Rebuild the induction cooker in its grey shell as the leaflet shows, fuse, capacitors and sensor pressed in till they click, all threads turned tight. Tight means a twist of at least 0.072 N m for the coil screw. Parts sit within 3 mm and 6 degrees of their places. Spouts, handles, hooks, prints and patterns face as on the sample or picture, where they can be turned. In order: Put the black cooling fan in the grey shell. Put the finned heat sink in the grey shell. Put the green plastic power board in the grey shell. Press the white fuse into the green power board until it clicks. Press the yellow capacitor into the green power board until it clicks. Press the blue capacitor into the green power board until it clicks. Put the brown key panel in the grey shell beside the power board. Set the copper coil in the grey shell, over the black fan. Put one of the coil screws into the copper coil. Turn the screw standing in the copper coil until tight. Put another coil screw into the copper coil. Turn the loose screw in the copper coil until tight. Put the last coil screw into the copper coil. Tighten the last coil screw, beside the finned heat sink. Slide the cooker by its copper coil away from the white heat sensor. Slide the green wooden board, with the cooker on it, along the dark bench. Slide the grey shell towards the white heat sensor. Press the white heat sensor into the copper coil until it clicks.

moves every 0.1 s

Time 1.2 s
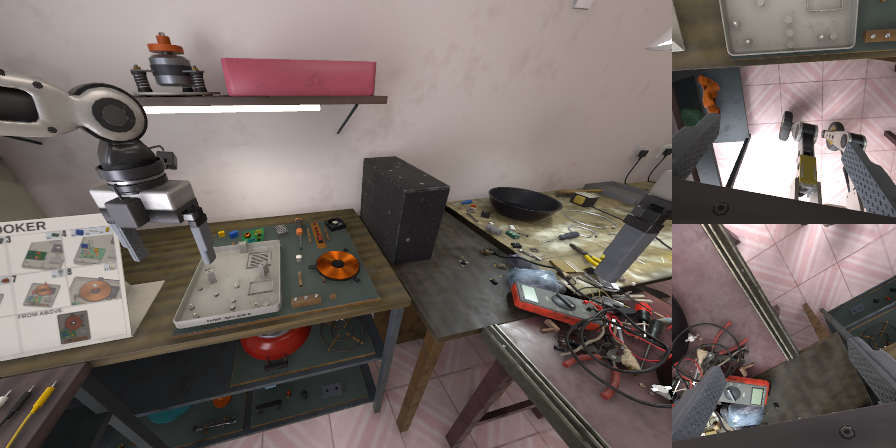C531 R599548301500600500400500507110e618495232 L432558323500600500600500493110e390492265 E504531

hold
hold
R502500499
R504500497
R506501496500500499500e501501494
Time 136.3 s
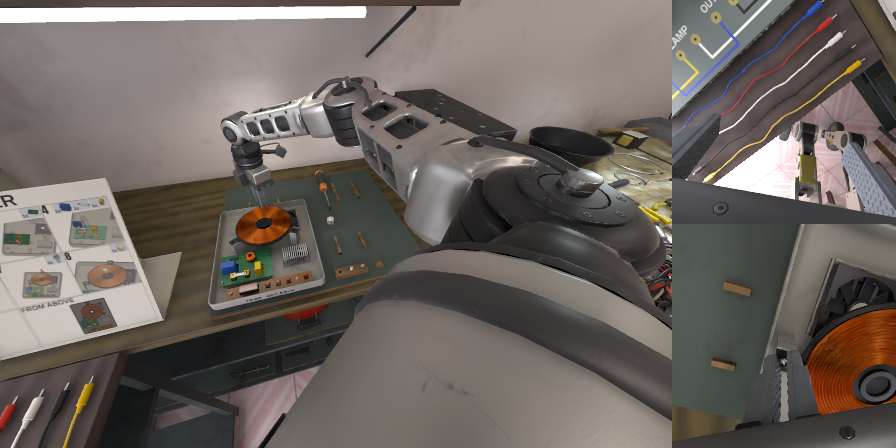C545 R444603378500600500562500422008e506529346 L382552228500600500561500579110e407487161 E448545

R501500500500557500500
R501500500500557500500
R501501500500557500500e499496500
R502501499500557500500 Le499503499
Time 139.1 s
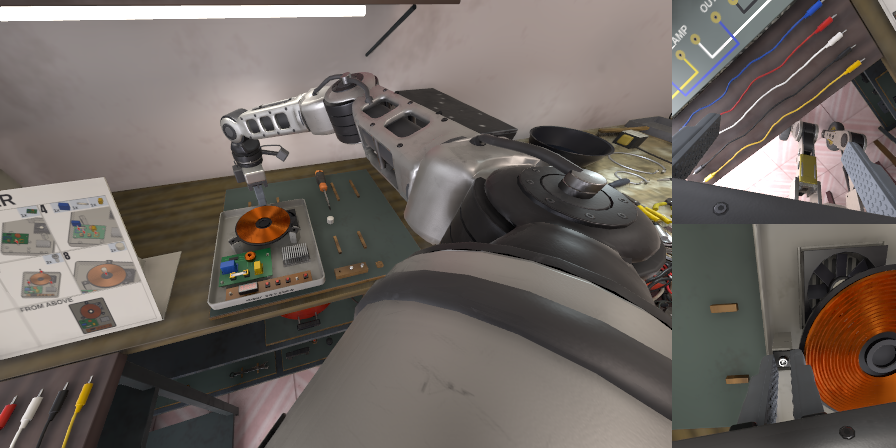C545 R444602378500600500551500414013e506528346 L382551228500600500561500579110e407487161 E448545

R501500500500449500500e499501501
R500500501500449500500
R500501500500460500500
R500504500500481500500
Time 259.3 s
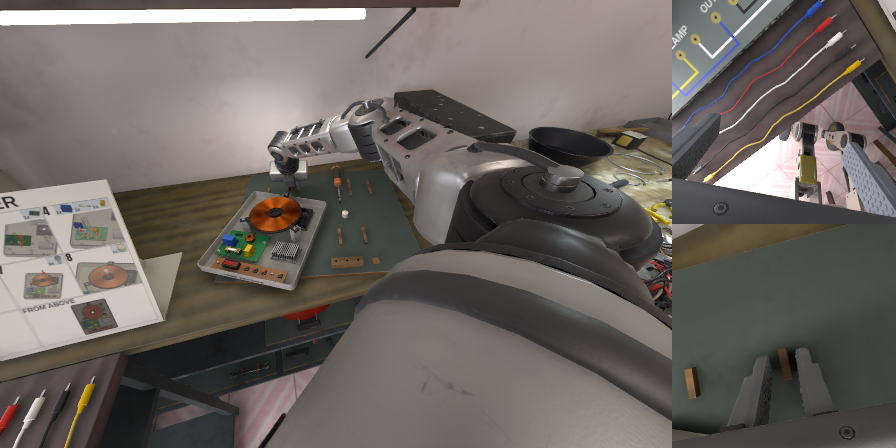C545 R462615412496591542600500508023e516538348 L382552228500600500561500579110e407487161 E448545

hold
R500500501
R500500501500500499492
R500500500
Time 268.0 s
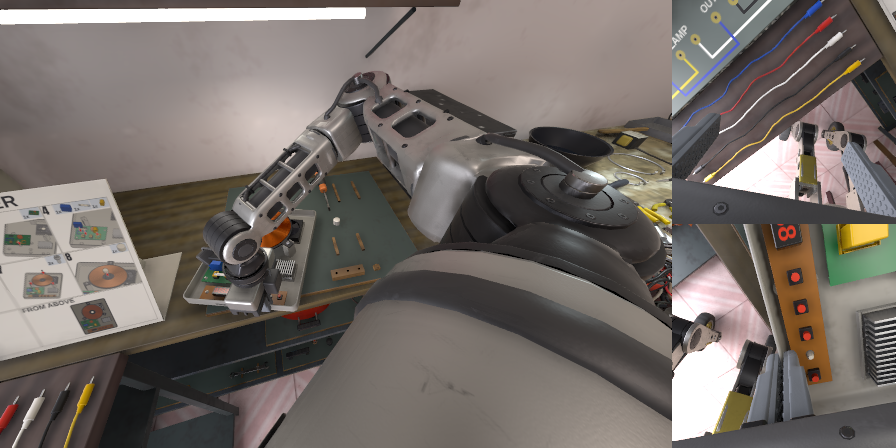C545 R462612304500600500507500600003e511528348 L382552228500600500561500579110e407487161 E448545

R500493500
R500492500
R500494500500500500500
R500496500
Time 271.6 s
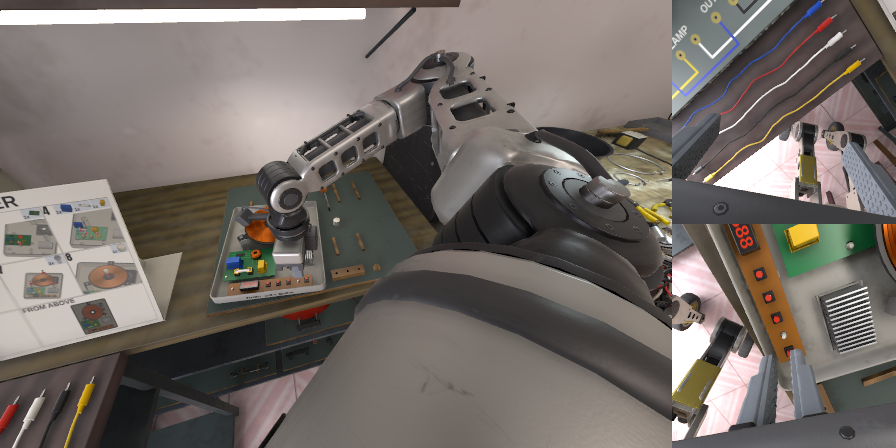C545 R479599321500600500502500600014e539522350 L382552228500600500561500579110e407487161 E448545

R518494546500530500519
R520500550500533500500
R520500551500533500500
R519500551500532500500
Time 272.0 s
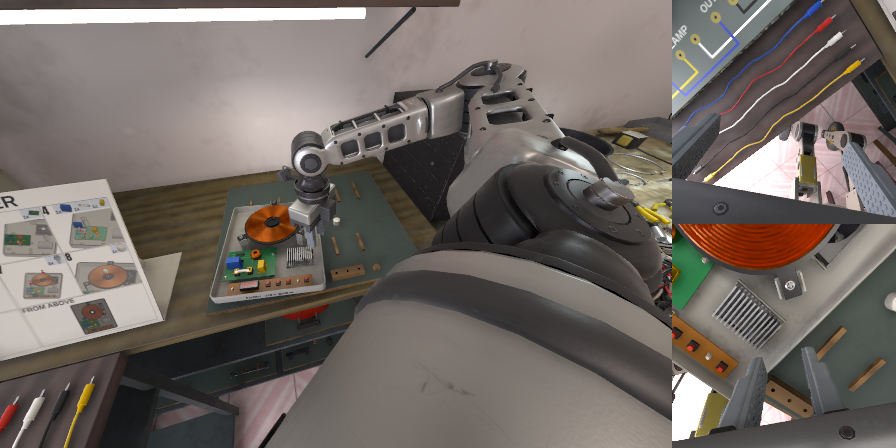C545 R488599343499600500549501587033e556525346 L382552228500600500561500579110e407487161 E448545

R519501551500532499500
R519501551501533499500
R519501549501532500500
R517508542500527500500
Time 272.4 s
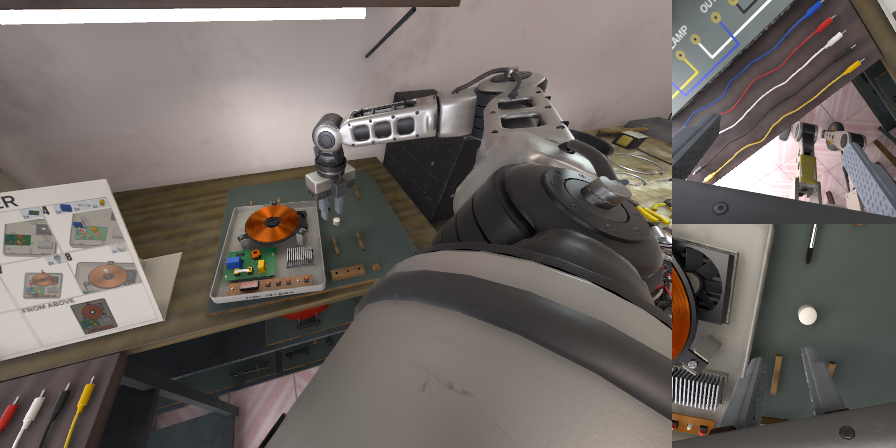C545 R496600364500600499585501553033e563526343 L382552228500600500561500579110e407487161 E448545

R512515532500521500500
R506517518501512499500
R502515506e494499502
R500509501e497498501
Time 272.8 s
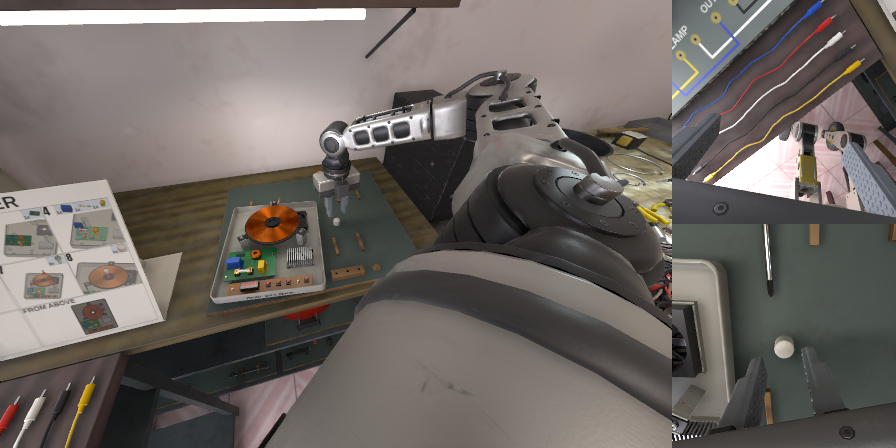C545 R499607371501600500592500540033e561528344 L382553228500600500561500579110e407487161 E448545

Re499499499
hold
hold
R500509499
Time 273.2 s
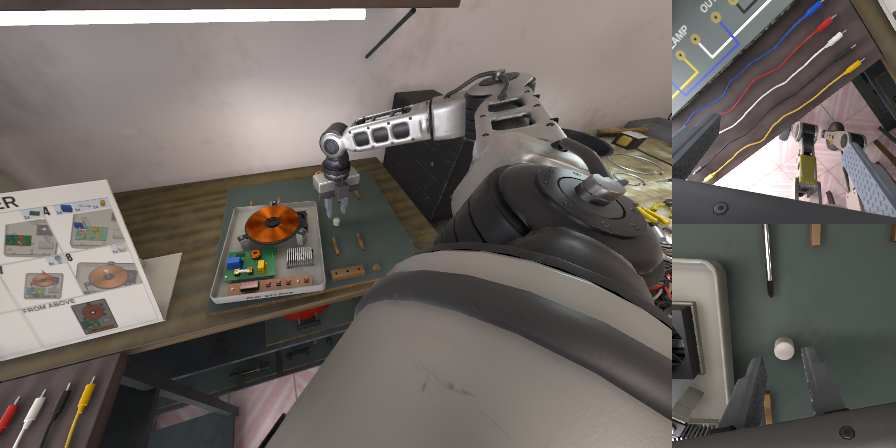C545 R498607371500600500592500540033e561527344 L382552228500600500561500579110e407487161 E448545

R501517498
R501518498
R500513499500500501500
R500507500
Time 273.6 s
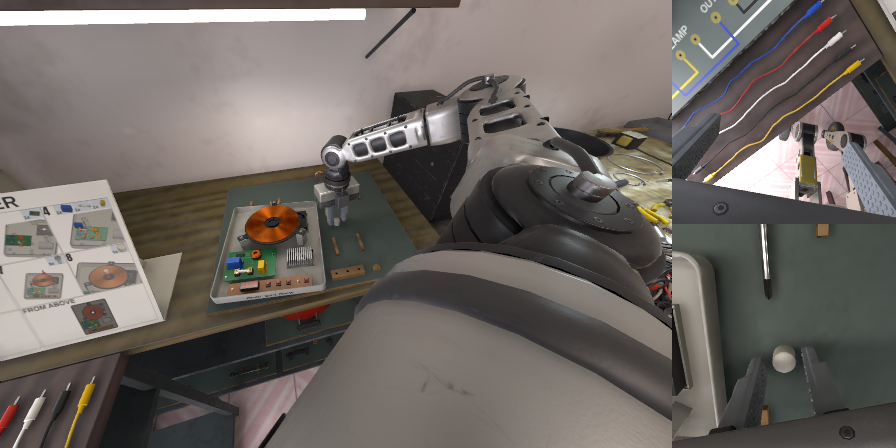C545 R499614371500600500591500540033e559528345 L382552228500600500561500579110e407487161 E448545

hold
hold
R500500500500500500492
hold
hold
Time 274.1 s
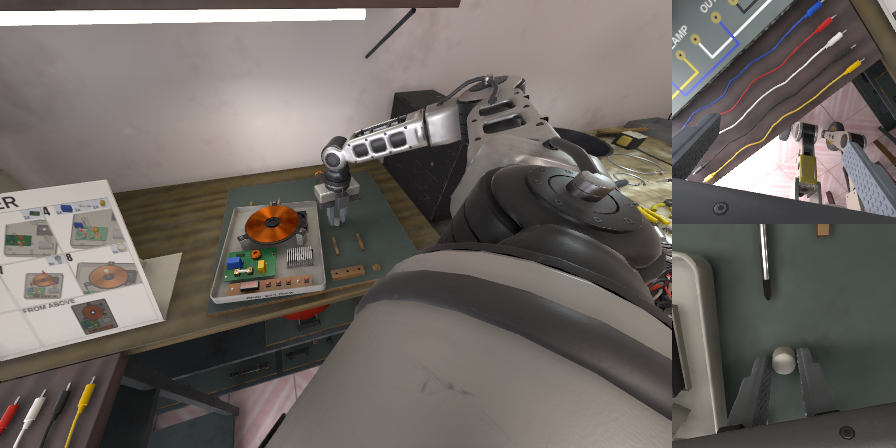C545 R499614371500600500591500540025e559528345 L382552228500600500561500579110e407487161 E448545

R500500500500500500492
hold
R500500500500500500492
hold
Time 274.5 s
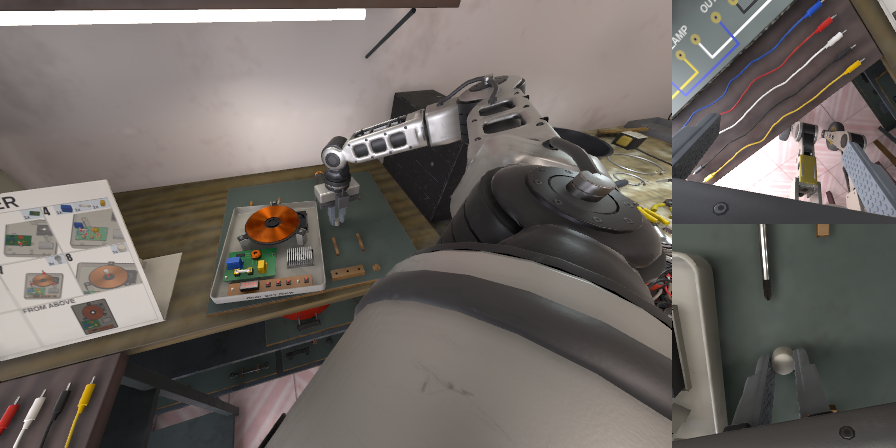C545 R499614371500600500591500540018e559528345 L382552228500600500561500579110e407487161 E448545

hold
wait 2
R500490500
R499478500
R495463499
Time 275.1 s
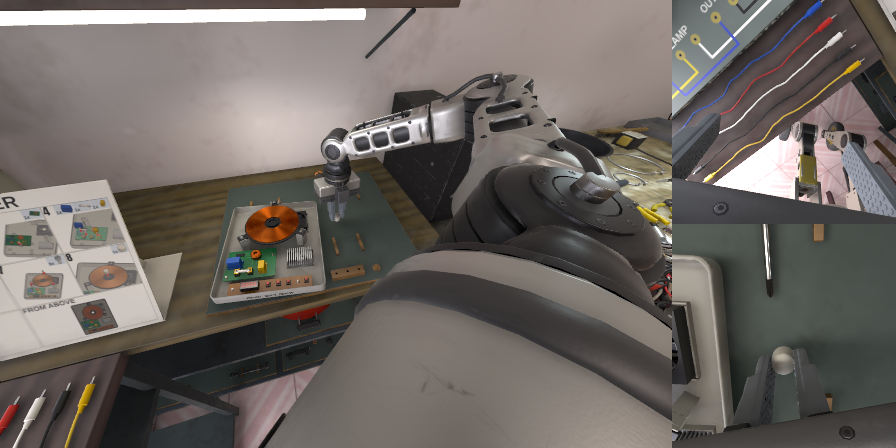C545 R498608371500600500591500540018e561528344 L382552228500600500561500579110e407487161 E448545

R487454496
R467466491e479487508 Le500501500
R449486487
R440497485
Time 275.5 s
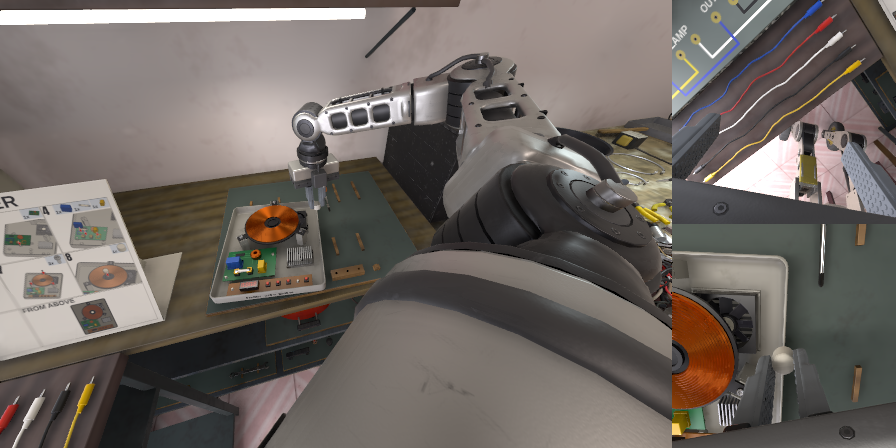C545 R482596366500600500591500540018e552523347 L382552228500600500561500579110e407487161 E448545

R440501483
R445501485500501500500
R452501487
R466501491e466498500
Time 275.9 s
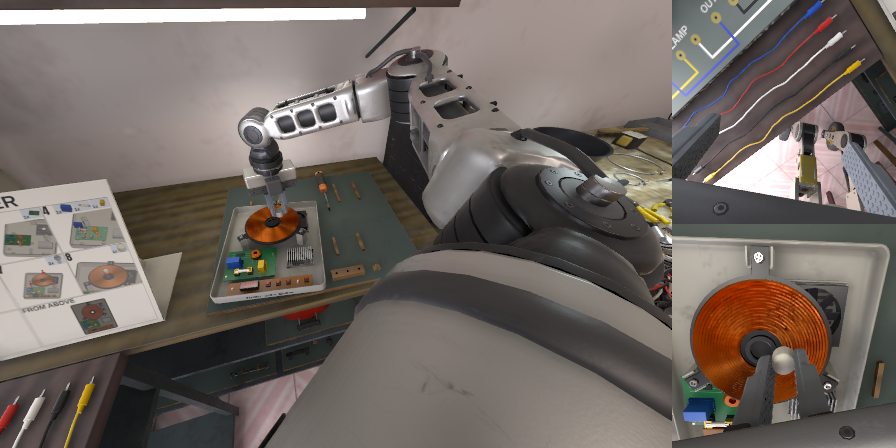C545 R461596360501600500592499540018e530521350 L382552228500600500561500579110e407487161 E448545

R480501495e479498499
R491500498e492498499
hold
R500500500
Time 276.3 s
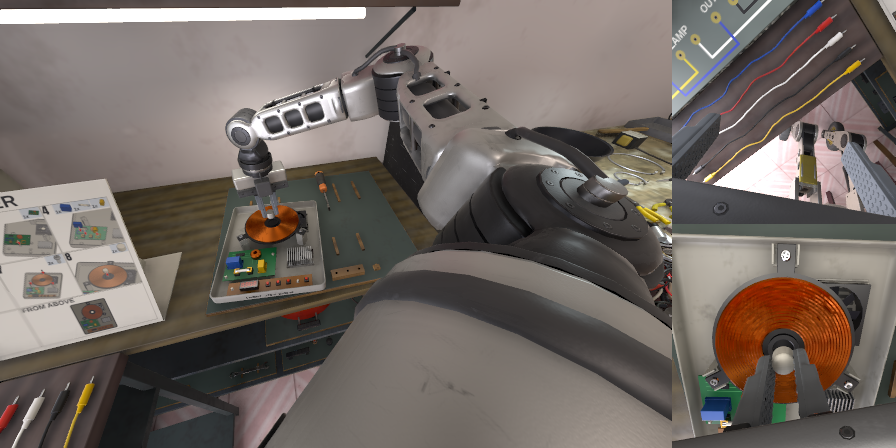C545 R456596359500600500592500539018e524520350 L382552228500600500561500579110e407487161 E448545

hold
hold
hold
R500505499
R500510499
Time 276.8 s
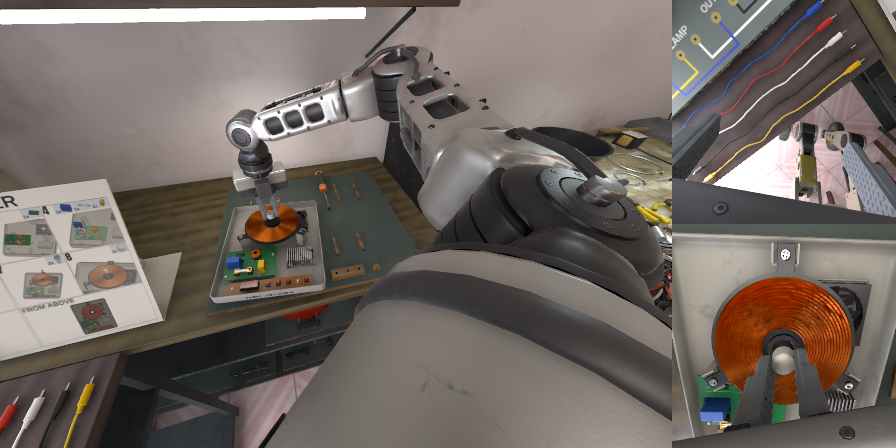C545 R456597359500600500592500540018e524521350 L382552228500600500561500579110e407487161 E448545

R500510500
R500508500
R500507500
R500505500
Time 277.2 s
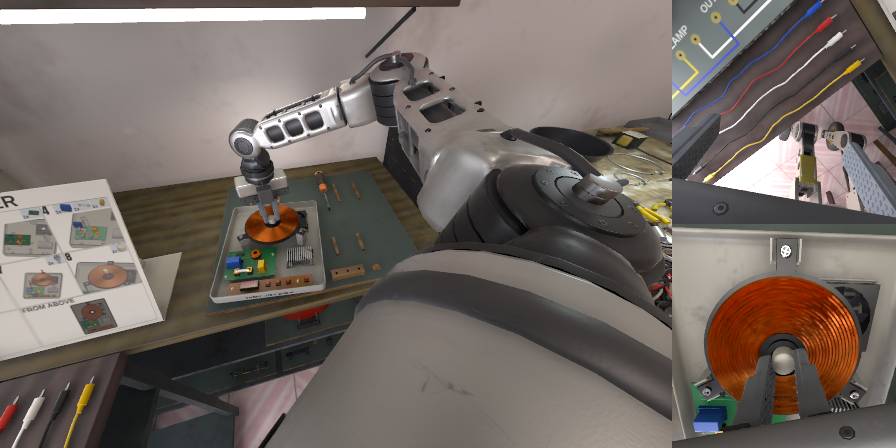C545 R456600359500600500592500540018e523523350 L382552228500600500561500579110e407487161 E448545

hold
R500501500
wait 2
R500505500
R500508500
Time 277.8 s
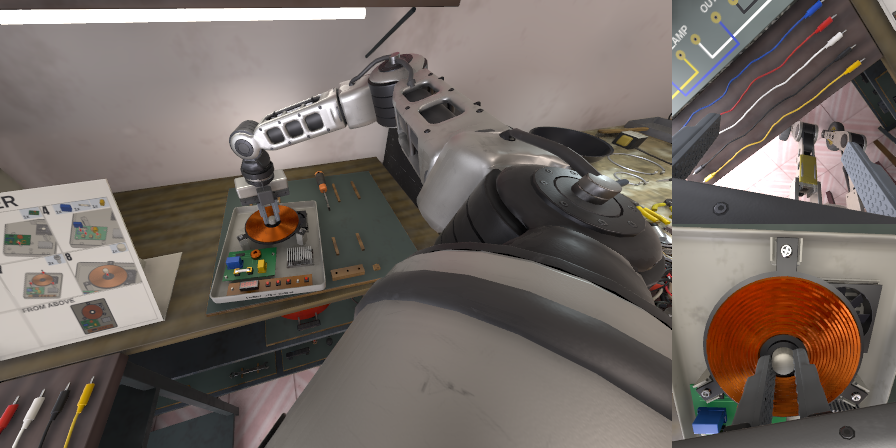C545 R455601359500600500592500540018e523523350 L382552228500600500561500579110e407487161 E448545

R500511500
R500513500
R500514500499499500500
hold
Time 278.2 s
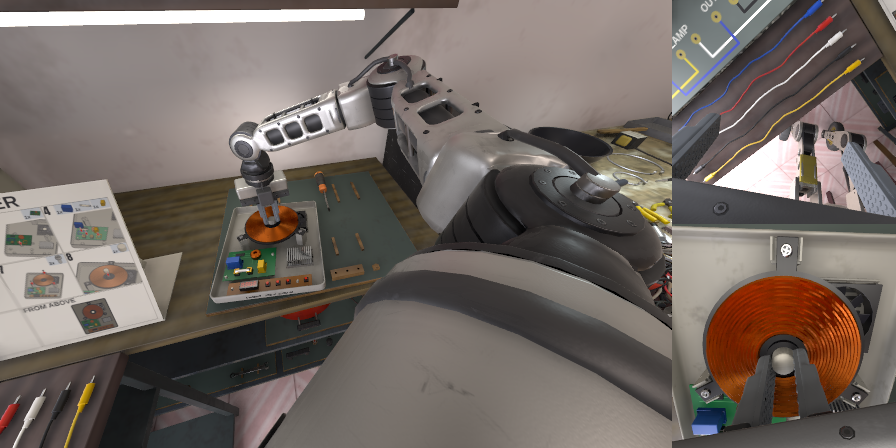C545 R455602359500600500592500540018e522523351 L382552228500600500561500579110e406487161 E448545

hold
R500507500
R500501500499500500510
R500500500500500500507
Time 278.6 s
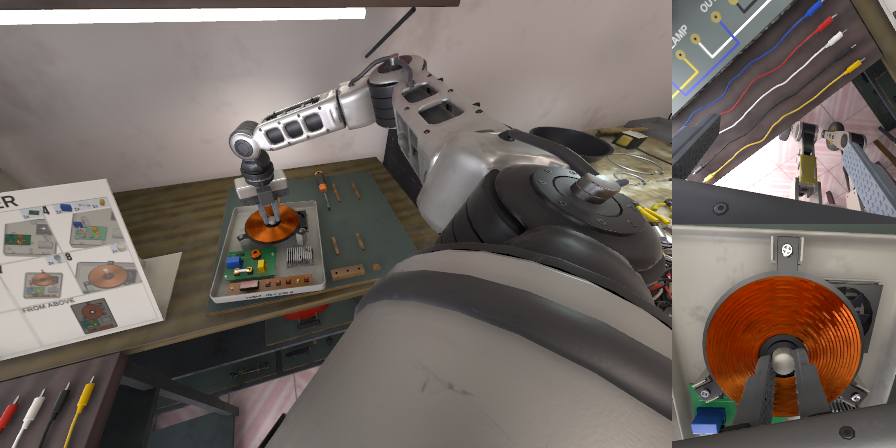C545 R456601359501600500592500540021e523523350 L382552228500600500561500579110e407487161 E448545

R500500500500500501500
hold
R500498500
R500493500
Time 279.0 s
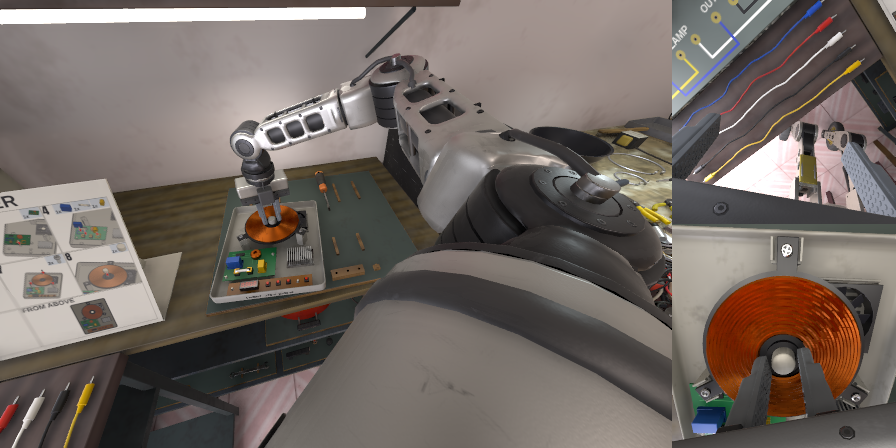C545 R456601359500600500592500540025e524523350 L382552228500600500561500579110e407487161 E448545

R499484500
R497471499e501486499
R492461496e497482498
R482459489e488481496
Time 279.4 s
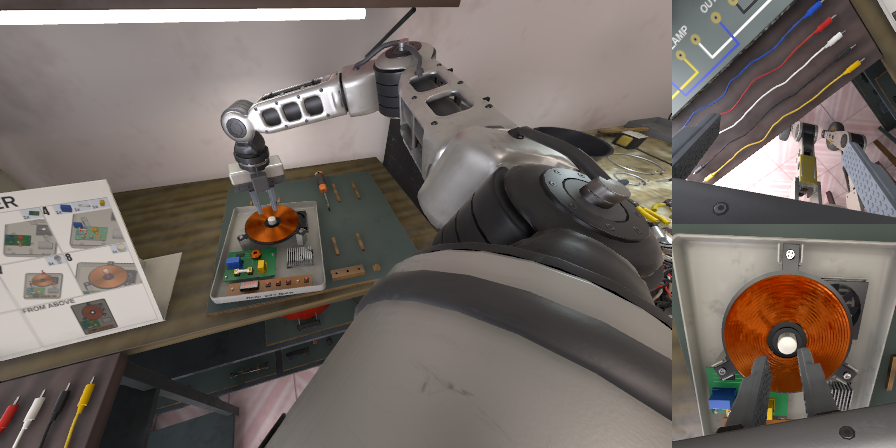C545 R454590358500600500592500540025e524518350 L382552228500600500561500579110e407487161 E448545

R474462484500500500540
R473468484500500499540
R477475486500500499536
R484483491
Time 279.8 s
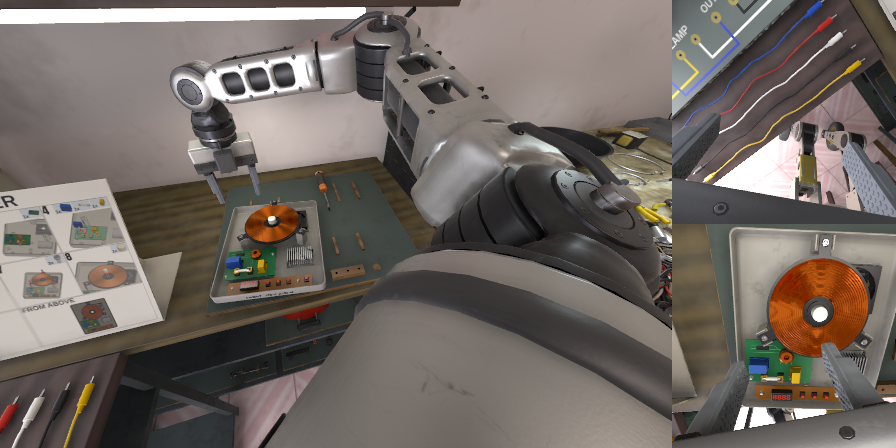C545 R443575351500600500592500540079e515512347 L382552228500600500561500579110e407487161 E448545

R490490495
R495496497
R499499499
hold
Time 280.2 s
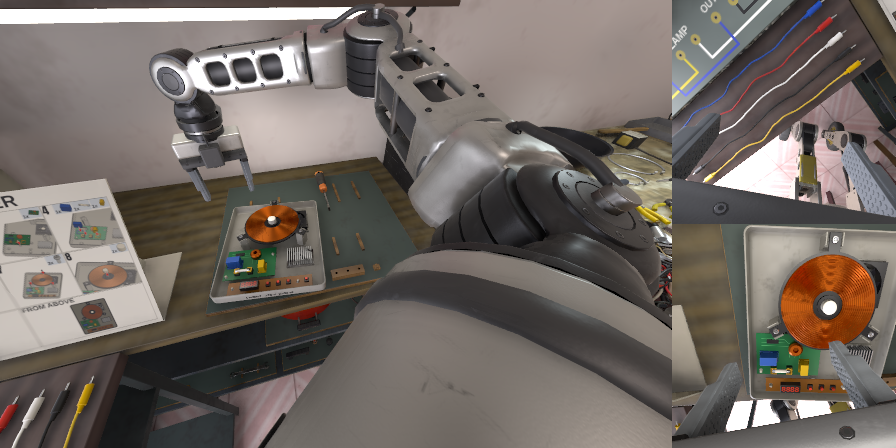C545 R441572350500600500592500540079e512511346 L382552228500600500561500579110e407487161 E448545

hold
hold
hold
hold
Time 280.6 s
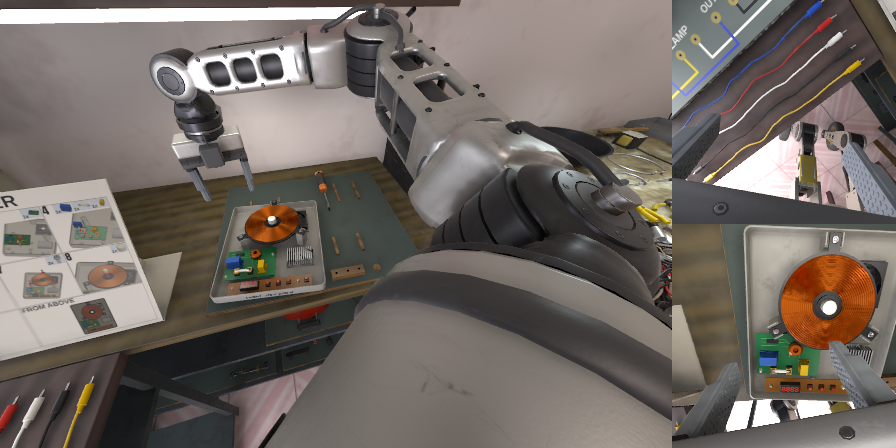C545 R441572350500600500592500540079e512511346 L382552228500600500561500579110e407487161 E448545

hold
hold
hold
hold
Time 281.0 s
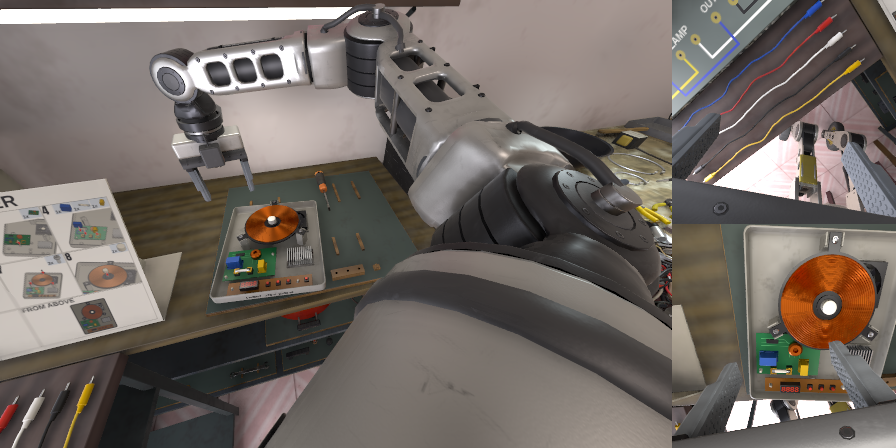C545 R441572350500600500592500540079e512511346 L382552228500600500561500579110e407487161 E448545

done
